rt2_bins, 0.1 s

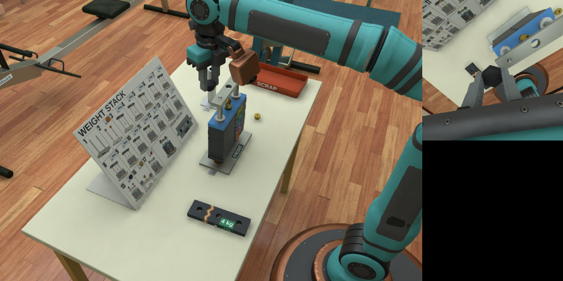R 463 365 342, 0 0 -100, 37 -93 0, 29. Base. Camera -282 630 914, 67 -24 -71, -34 -94 0

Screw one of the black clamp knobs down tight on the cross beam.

0 129 124 121 129 128 128 255 128 128 128
